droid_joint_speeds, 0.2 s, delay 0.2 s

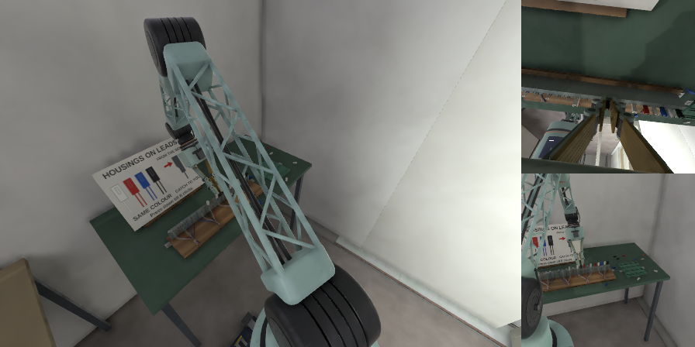R joints 18 57 88 -13 69 -10, 679 -278 94, -56 -4 -83, 2 -100 3, 10. Torso joints 181. Camera 35 145 820, 49 -58 -65, -76 -64 0

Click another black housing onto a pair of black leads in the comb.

[0.01, 0.00, 0.00, 0.01, -0.01, -0.02, 0.86, 0.000]
